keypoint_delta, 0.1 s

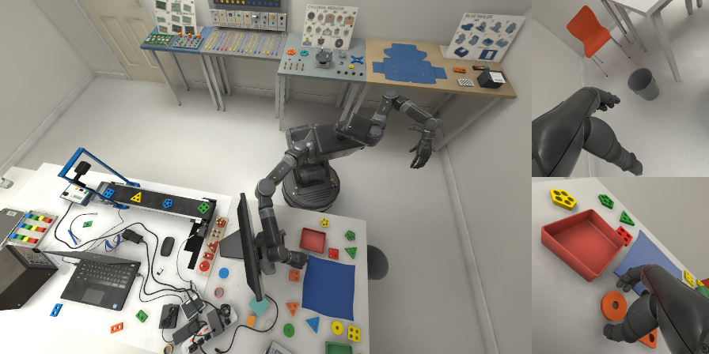R 120 1142 121, 0 100 0, 99 0 -13, 65, tips 15 7 124, 24 86 125, 6 86 125, -10 40 66, -21 39 59. L 872 1090 692, 0 100 0, 21 0 98, 96, tips 15 12 123, 21 -106 124, 4 -106 125, -13 -107 122, -28 -104 102. Base. Camera 1163, -3 88 47, 100 3 0

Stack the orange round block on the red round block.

R500506500495499501504499500t500500500i500500500m500500500r500500500l500500500 L500500500500500500500500500 B500500500
